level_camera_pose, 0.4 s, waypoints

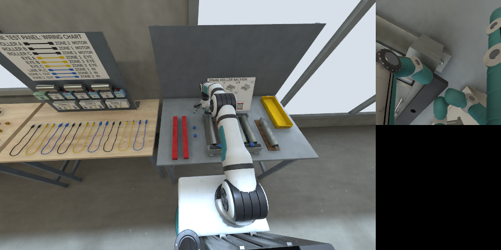R 155 812 743, 11 99 -9, 40 4 92, 25, tips 0 -25 134, 94 -30 144, 10 13 129, -10 18 133, -90 -29 144. Base. Camera 886, 0 80 60, 100 0 0
R539703436511599491540504592025t500500500i500500500m500500500r500500500l500500500 B500500500

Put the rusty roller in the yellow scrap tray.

R539698436511599491540504592041t500495499i513495490m507509502r493505500l482494488 B499500500
